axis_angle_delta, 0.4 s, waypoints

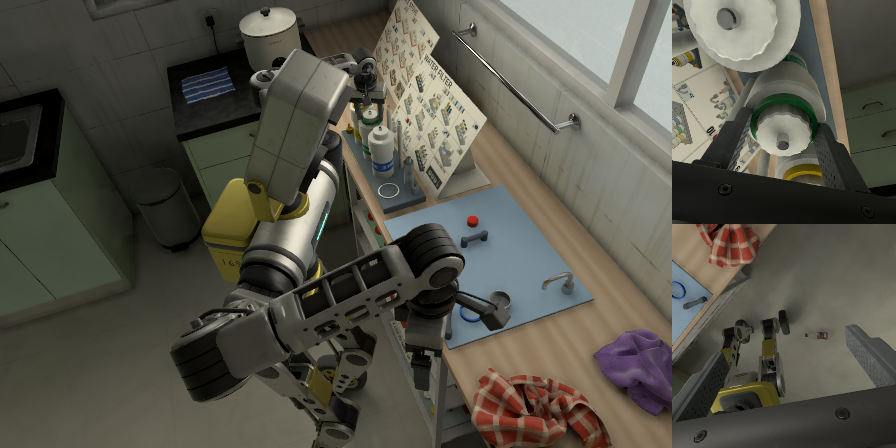R 368 -270 479, 0 0 -100, 0 -100 0, 110. L 55 643 194, 0 13 -99, -100 -2 0, 59. Base. Camera 412 -639 1158, -26 63 -74, 96 26 -12

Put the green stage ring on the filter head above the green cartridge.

right position: 0.0 0.1 0.0
left position: 0.0 0.0 0.0; rotation: -0.77 0.05 0.64 0.3; gripper: 7.2
base: 0.0 0.0 0.0
